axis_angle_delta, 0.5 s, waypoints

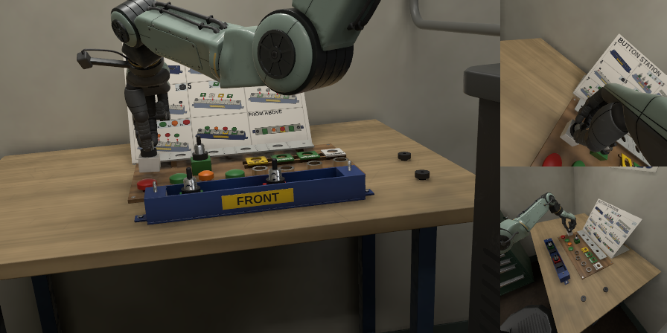R 688 342 84, 1 0 -100, 100 -6 1, 12, tips 20 38 149, 31 69 150, 8 70 150, -13 49 75. Base. Camera -371 326 331, 94 -16 -29, -19 -98 -7

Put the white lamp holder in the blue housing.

position: -9.2 -6.2 2.1; rotation: -0.38 0.92 0.06 0.2; gripper: 0.0; thumb: 0.1 1.9 -0.6; index: -0.2 -0.8 -0.3; middle: -0.1 -1.1 -0.5; ring: 0.0 0.1 -0.6
base: 0.0 0.0 0.0
